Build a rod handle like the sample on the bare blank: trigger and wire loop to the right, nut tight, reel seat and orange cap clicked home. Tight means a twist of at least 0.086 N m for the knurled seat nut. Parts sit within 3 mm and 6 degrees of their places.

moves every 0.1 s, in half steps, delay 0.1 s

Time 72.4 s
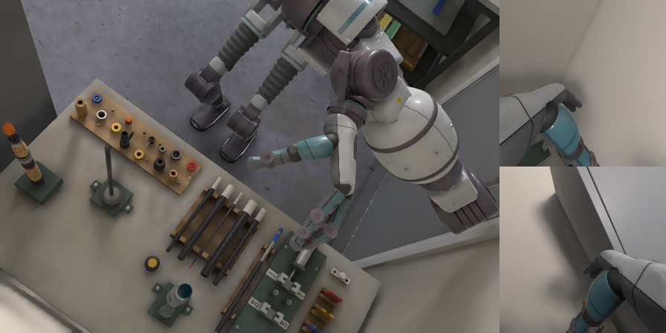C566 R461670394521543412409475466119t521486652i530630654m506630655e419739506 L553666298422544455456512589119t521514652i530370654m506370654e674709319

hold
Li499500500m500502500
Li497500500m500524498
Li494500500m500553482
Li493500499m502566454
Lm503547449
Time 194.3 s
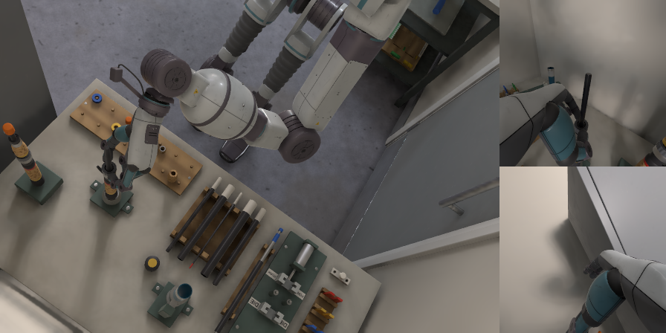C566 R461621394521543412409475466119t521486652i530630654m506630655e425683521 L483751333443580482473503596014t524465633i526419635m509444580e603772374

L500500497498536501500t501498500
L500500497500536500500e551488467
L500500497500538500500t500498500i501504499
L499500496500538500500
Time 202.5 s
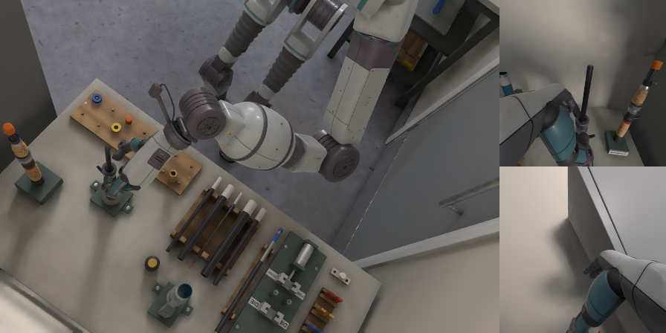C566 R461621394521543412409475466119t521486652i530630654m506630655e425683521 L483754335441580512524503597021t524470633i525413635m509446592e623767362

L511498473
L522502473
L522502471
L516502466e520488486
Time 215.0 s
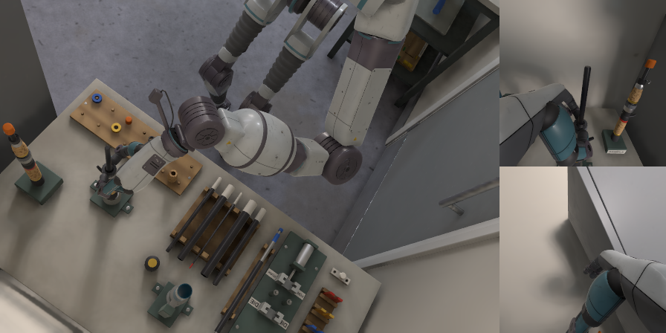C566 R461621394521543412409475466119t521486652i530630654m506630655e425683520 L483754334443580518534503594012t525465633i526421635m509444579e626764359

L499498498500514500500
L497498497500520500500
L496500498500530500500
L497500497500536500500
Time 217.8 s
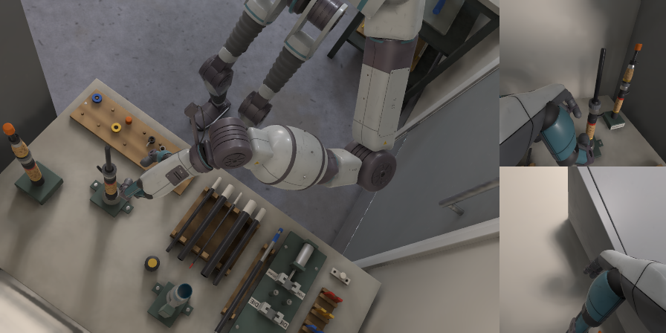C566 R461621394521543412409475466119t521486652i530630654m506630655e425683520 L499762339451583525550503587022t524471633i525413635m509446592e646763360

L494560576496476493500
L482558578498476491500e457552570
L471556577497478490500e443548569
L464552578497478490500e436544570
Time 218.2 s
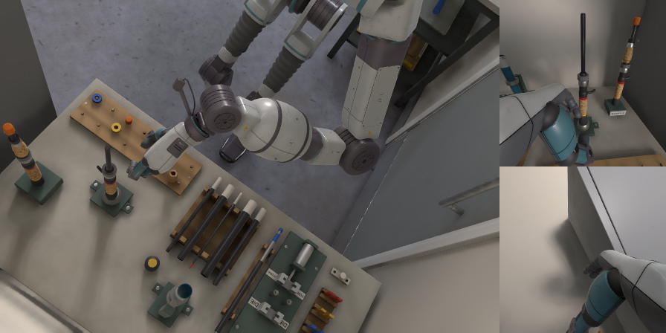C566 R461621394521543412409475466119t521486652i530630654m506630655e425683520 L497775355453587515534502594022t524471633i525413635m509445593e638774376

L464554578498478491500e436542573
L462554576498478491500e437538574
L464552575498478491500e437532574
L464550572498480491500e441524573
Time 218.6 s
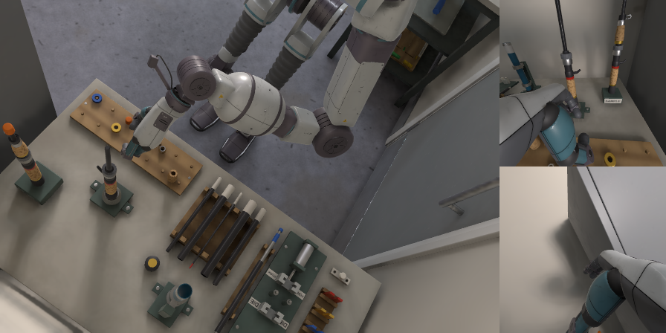C566 R461621394521543412409475466119t521486652i530630654m506630655e425683520 L490787371456590506518502598022t524471633i525413635m509445593e624782392

L467554570499482493500e447520571
L476550552500486494500e465514551
L486546527499492496500
L495532510
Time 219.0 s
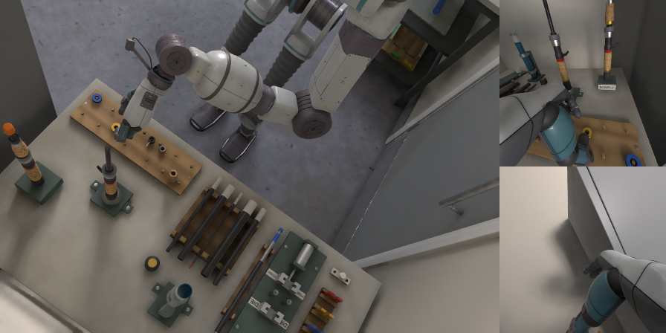C566 R461621394521543412409475466119t521486652i530630654m506630655e425683520 L484798384461592500506502600022t524471633i525413635m509445593e616785403

L500516503500498500500
hold
L500500500
hold
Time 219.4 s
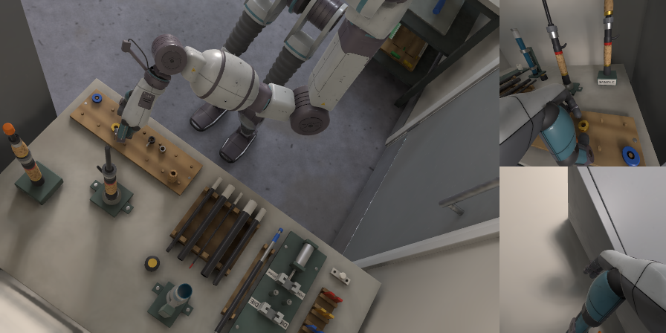C566 R461621394521543412409475466119t521486652i530630654m506630655e425683520 L484801385461592500505503600022t524471633i525413635m509445593e617785404

hold
Li500501500
L497500497t499496500i500503500
L495502494t500497500i501503499m500500499
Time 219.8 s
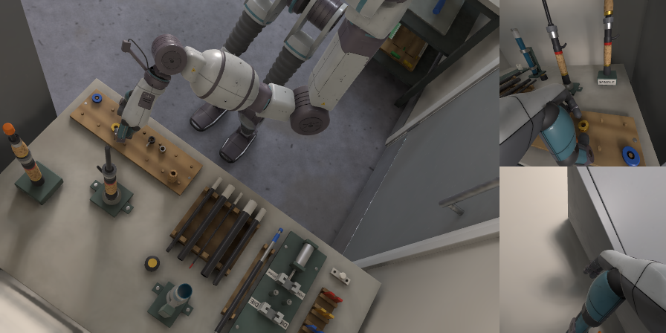C566 R461621394521543412409475466119t521486652i530630654m506630655e425683520 L484801384461592500505503600021t524471633i525414635m509445593e617785404

L495504491t500501500i500501500m499500500
L495506491t500499500i500501500
L496506493t500496499i500505499m500500499
L496508495t500501500i500500501m501500500
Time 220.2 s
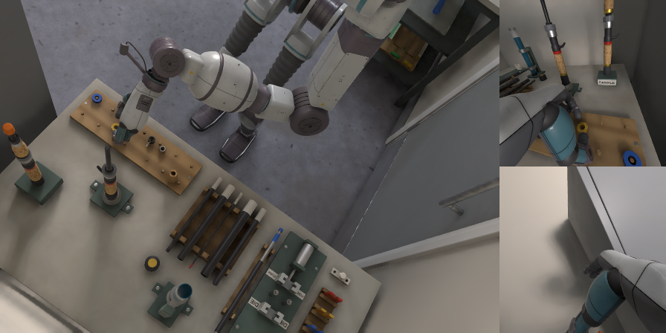C566 R461621394521543412409475466119t521486652i530630654m506630655e425683520 L482803382461592500505502600017t524468633i526417635m508445592e616785403

L497510497t500500501i500499501
L499510498m500500501
L499510498t500499500
L500510500
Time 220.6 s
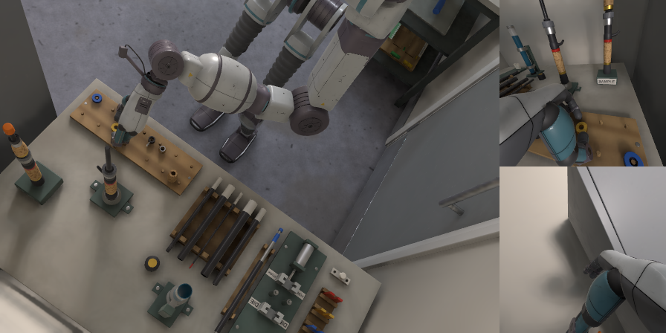C566 R461621394521543412409475466119t521486652i530630654m506630655e425683520 L482805382461592500505503600017t524468634i526416636m509445593e616785404

L500512500
L500512500e505498493
L500500500
Le500502506
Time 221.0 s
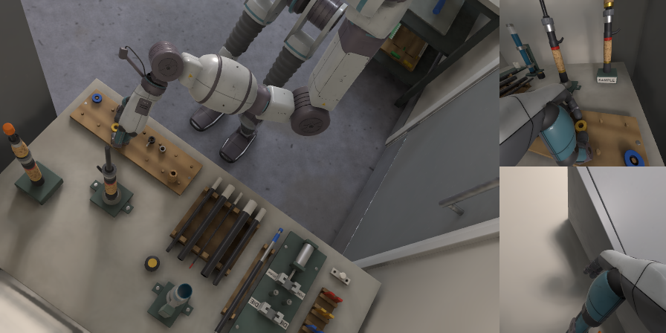C566 R462621394521543412409475466119t521486652i530630654m506630655e425683521 L482806382461592500505502600017t525467633i526416636m509445593e617785403

hold
Lt500500501
hold
L500500500
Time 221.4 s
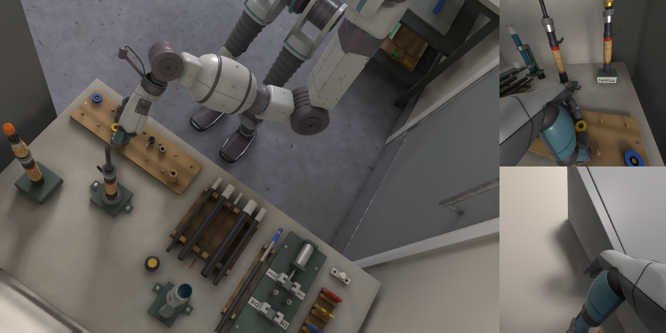C566 R461621394521543412409475466119t521486652i530630654m506630655e425683520 L482805382461592500505502600017t524467633i526416636m509445593e617785404

Lt500498500i500503499
Lt500495500i501505500
Li501505500
Li501505500
Li500505500
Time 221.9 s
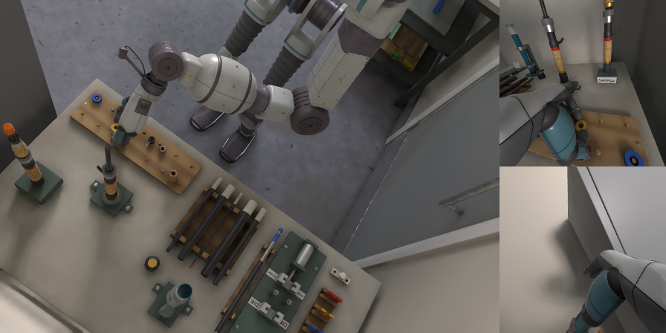C566 R461621394521543412409475466119t521486652i530630654m506630655e425683520 L482806382461592500505502600010t525463633i526420635m509445593e616785404

Lt500503499i500501499
Lt500500499i500502499m500500498
L500502500m500501496
Lt500497499i500503499
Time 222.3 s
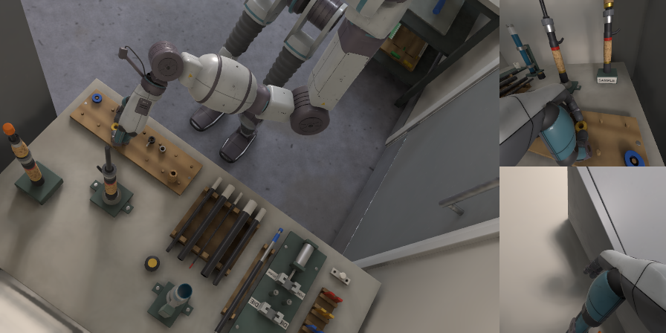C566 R461621394521543412409475466119t521486652i530630654m506630655e425683520 L482806382461592500505502600010t525465633i526423635m509445592e617785404

L500502500t500497499m500500496
Lm500500496
Lm500500496
Lt500497500m500500496
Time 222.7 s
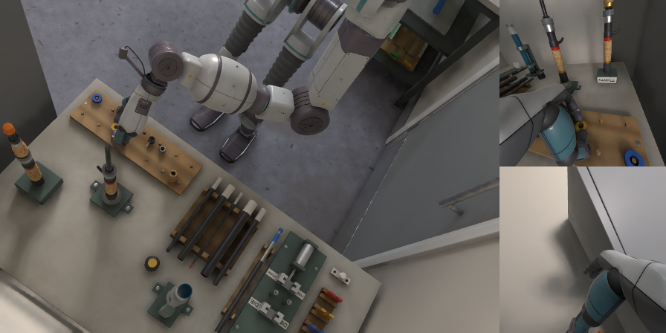C566 R461621394521543412409475466119t521486652i530630654m506630655e425683520 L482806382461592500505503600009t525464632i526423635m509446586e617785404

hold
Li500503499m500499497
Lt500497499
hold
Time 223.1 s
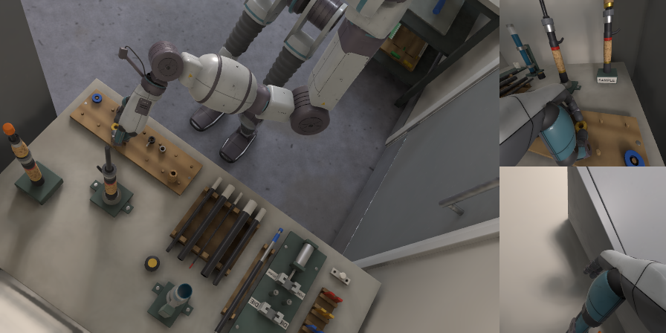C566 R461621394521543412409475466119t521486652i530630654m506630655e425683520 L482806382461592500505502600009t525463633i526423635m509445582e617785404

L500500500m500500501
L500488500
L499472498
L499450493m500500499
L501430486t500498500i500503500m500500499e480494480
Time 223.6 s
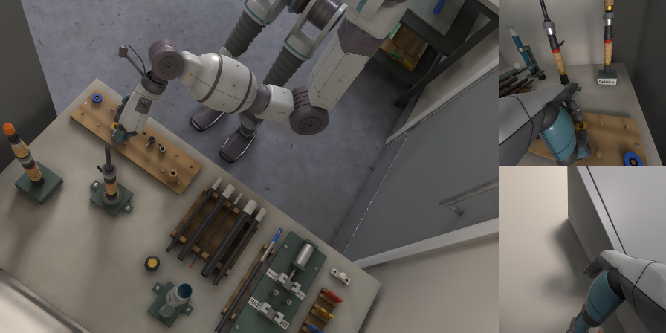C566 R461621394521543412409475466119t521486652i530630654m506630655e425683520 L482801382461592500505502600009t524463633i526423635m509445583e615785404

L502416475500502500500m500500501e474490469
L502408465m500500501e469488466
L500406463e462484464
L500404463e458482462
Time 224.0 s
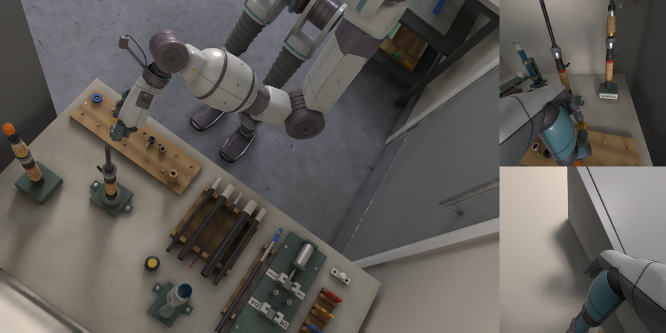C566 R461621394521543412409475466119t521486652i530630654m506630655e425683520 L482783376460592500506503600009t524463633i526424636m509445583e608783397

L503404463e456480464
L503406463m500500501e452478462
L500406463e449476462
L500406463e447472459
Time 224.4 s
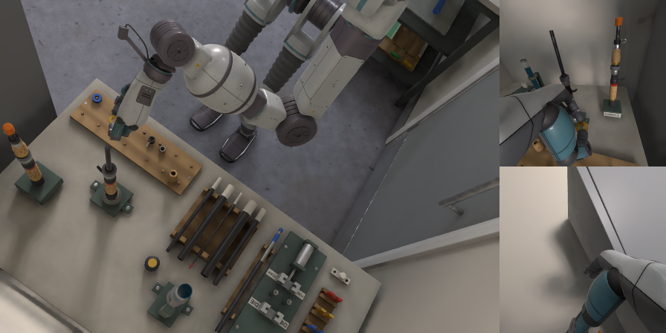C566 R461621394521543412409475466119t521486652i530630654m506630655e425683520 L483762367460592500506503600009t524463633i526424636m509445584e598778388

L502404462500502500500e445466457
L502404462e445464457
L502404462e443460457
L502406465e433468489
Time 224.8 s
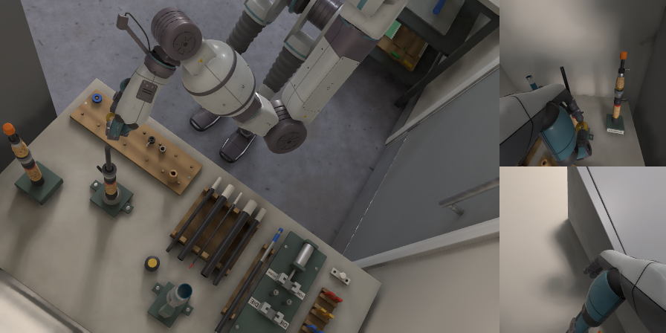C566 R461621394521543412409475466119t521486652i530630654m506630655e425683520 L483741359460592500507502600009t524463633i526424636m509445584e587770379

L500420469e415488554
L499432474t500497499i500502498e404498591
L501438476499500498500i500503498m500500499e404488591
L500428466t501496498i501504498m500500498e400468574
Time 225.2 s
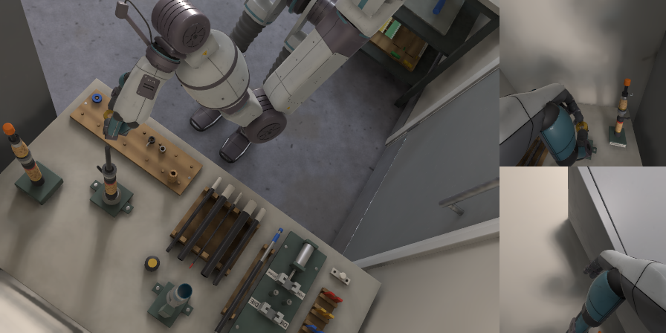C566 R461621394521543412409475466119t521486652i530630654m506630655e425683520 L483723352460592501507502600009t524463633i526424636m509445584e567768393

L501430452499500498500m500500497e411458544
L502464438t501495498i501505498m500500497e466470482
L502498431m500499497e523490431
L504518436e549504425
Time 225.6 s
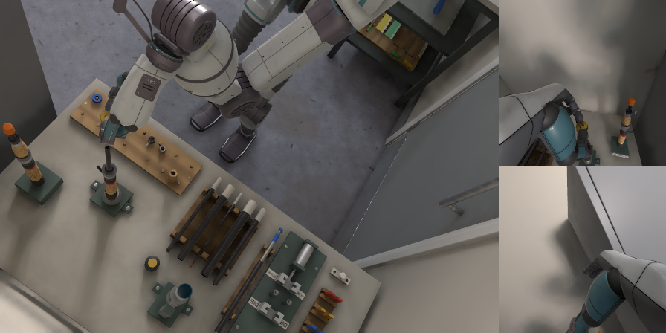C566 R461621395521542412409475466119t521486652i530630654m506630655e425683520 L483712343461592502508502600009t525463633i527424636m509445581e556761396

L504522452t500494498i501506497e547506444
L502516477i501505498e529506473
Lt500495499
Lt500497499i500503499m500500501
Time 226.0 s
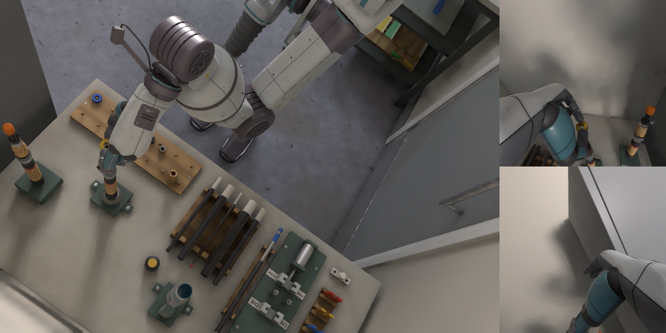C566 R462621394521543412409475466119t521486652i530630654m506630655e425683520 L484716333461592501507502600009t525463633i527424636m509444579e565762384

Lm500501502
Lm500501503
L500504497m500501503e509502492
L500508500e518504484
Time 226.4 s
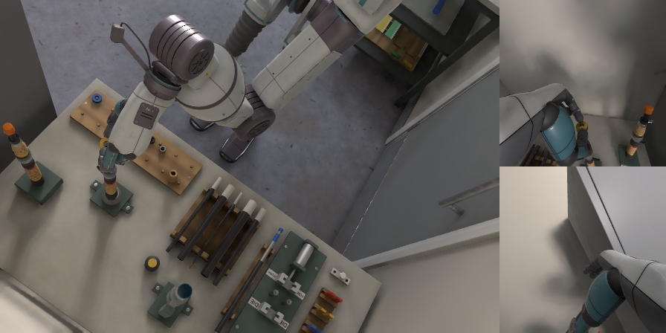C566 R461621394521543412409475466119t521486652i530630654m506630655e425683520 L484716333461592501507502600009t525463633i526423636m509445582e565762383

L500510500e521504482
L500512500e521504482
L500512500e521504482
L500510500e521502482
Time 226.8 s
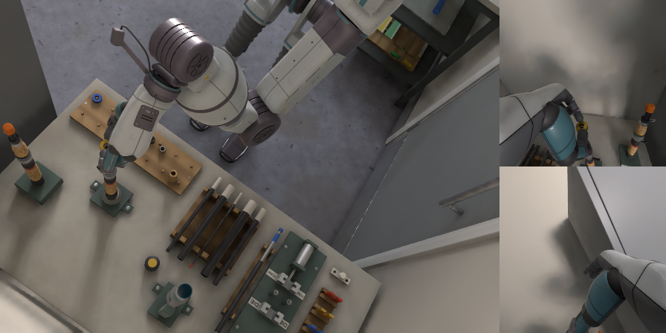C566 R461621394521543412409475466119t521486652i530630654m506630655e425683520 L484719333461592501507502600008t525463633i526423636m509445583e570763379

L500510500e521500482
L500508500e518502484
L500506500e511502491
hold
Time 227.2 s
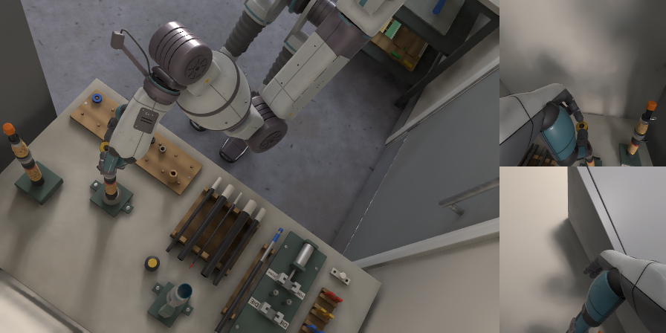C566 R461621394521543412409475466119t521486652i530630654m506630655e425683520 L484721333461592501507502600008t525463633i526423636m509445583e573763376

hold
hold
L500518500
L500540500e527520511
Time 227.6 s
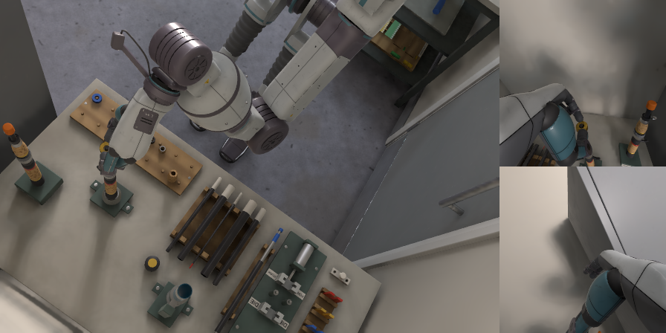C566 R461621394521543412409475466119t521486652i530630654m506630655e425683520 L484722333461592501507502600008t525463633i526423636m509445583e574763377

L500564500e562522487
L499576498498500501500e589514459
L502586499i501504498m500500501e596510453
L502582499i501505498m500499500e586502456
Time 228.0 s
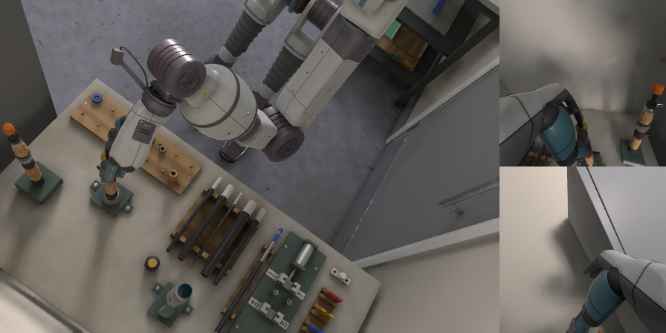C566 R461621394521543412409475466119t521486652i530630654m506630655e425683520 L484738333461592500507503600008t525463633i526423636m509445583e591767370

L502564499t500496499m500500499e565496466
L502542499t500495498i501506497m500499497e540500485
L500522500t500494498m500500497e516504497
Lm500499497e504502502
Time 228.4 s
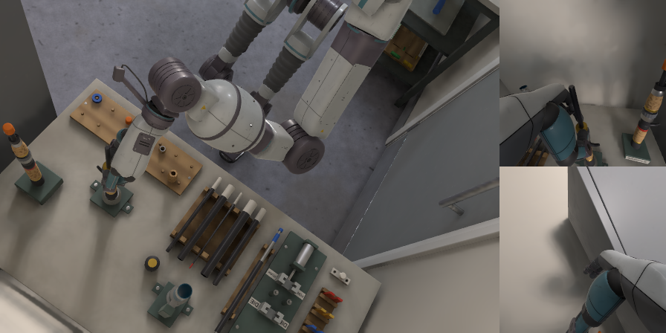C566 R461621394521543412409475466119t521486652i530630654m506630655e425683520 L484748333461592500507503600009t524463634i527424635m509444581e600767366

Lt500496498i500504498
Lt500496499
Lt500497499i500503499m500501502
Lm500501503
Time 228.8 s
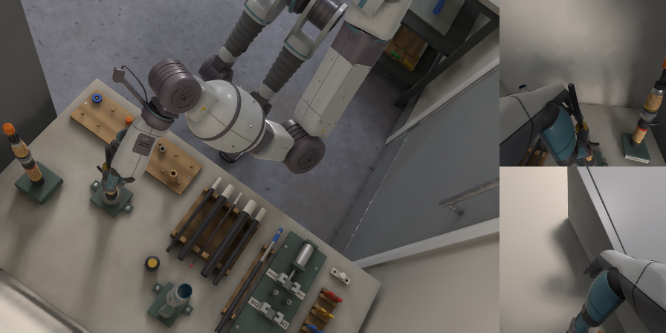C566 R461621394521543412409475466119t521486652i530630654m506630655e425683520 L484748333461592501507503600009t524464633i526424635m509444580e600767366

Lt500498499i500502499m500500501
Lt500500499i500500499m500499498
Lt500501500i500499500
Lt500501500
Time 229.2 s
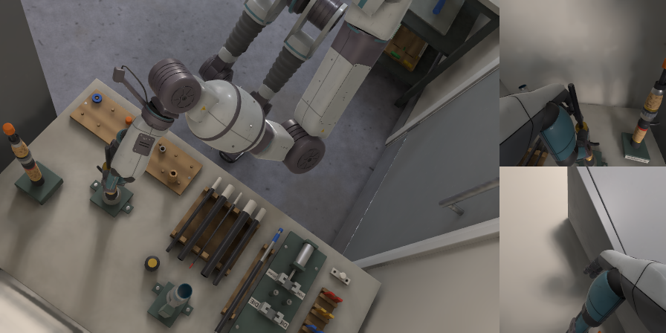C566 R461621394521543412409475466119t521486652i530630654m506630655e425683520 L484748333461592501508503600010t524464633i526424635m509444579e600767366

Lt500502500i500499500
Lt500502500i500498500
Lt500505500i499494500m500500501
Lt500506500i499491500m500501506
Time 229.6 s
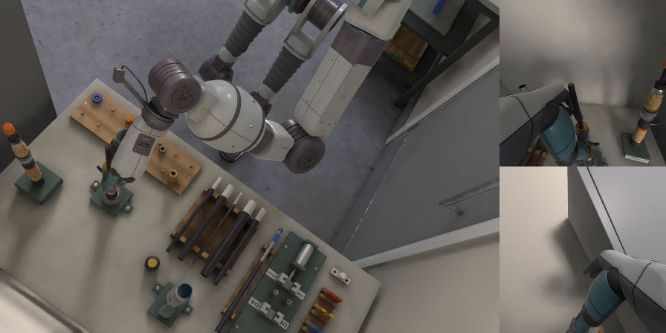C566 R461621394521543412409475466119t521486652i530630654m506630655e425683520 L484748333461592501507503600015t524467633i526421635m509444579e600767366

Lt500503500i499493500m500502509
Lm500502509
Lm500500507
hold
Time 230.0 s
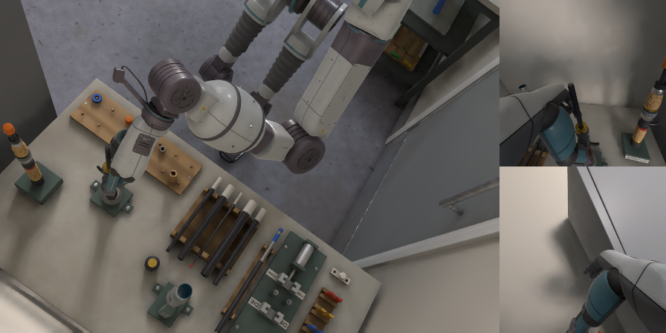C566 R461621394521543412409475466119t521486652i530630654m506630655e425683520 L484748333461592501507503600020t524470633i525414635m509446590e600767366

L513496500m500500503
L533490498
L557494499501500502500m500500501
L576506504500500506500
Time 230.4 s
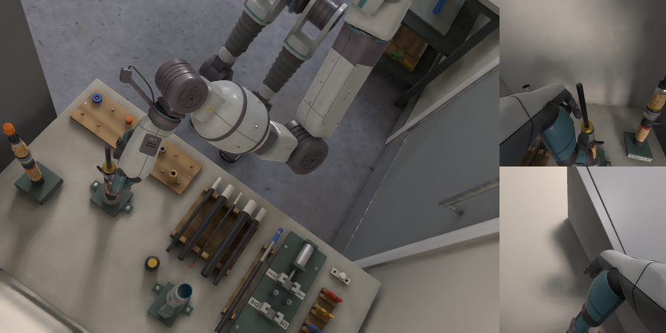C566 R461621394521543412409475466119t521486652i530630654m506630655e425683521 L490747333460592501507502600020t524470633i525414635m509446593e605768366

L580532511501502510500e606530526
L568562518503504516500e622536546
L559580523503504519500e631536565
L556586526501504520500e634528575
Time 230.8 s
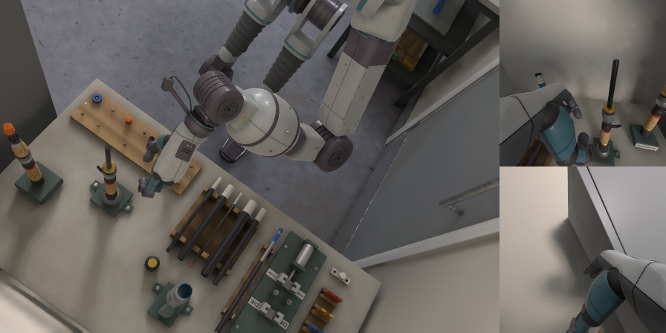C566 R461621394521543412409475466119t521486652i530630654m506630655e425683520 L506758336451587503509502600020t524470633i525414635m509446593e631775376

L556586526501504520500e633516576
L556588523501504520500e631506578
L556586523502504521500e626496577
L558586525502504521500e618488578
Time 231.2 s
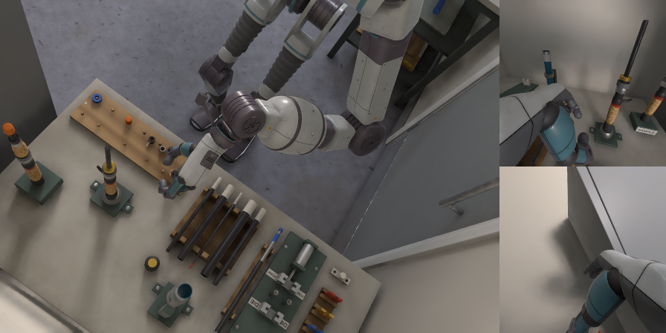C566 R461621394521543412409475466119t521486652i530630654m506630655e425683521 L517776342438579506512503599020t524470633i525414635m509446593e659777392

L555586524503502519500e606484576
L552584524503502519500
L540576519503502516500
L525564511501502510500
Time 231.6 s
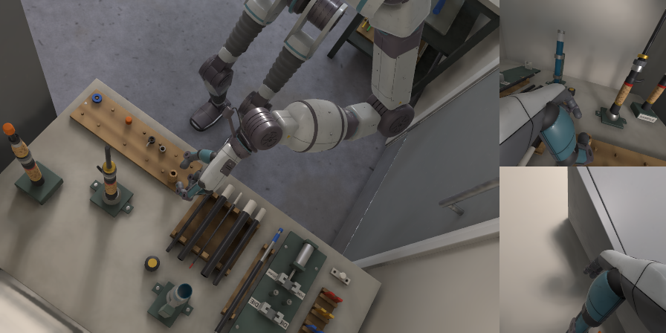C566 R461621394521543412409475466119t521486652i530630654m506630655e425683520 L528794348429570509514502599020t524470633i525414635m509446593e678773407

L510542502
L503522500
L500508500
hold
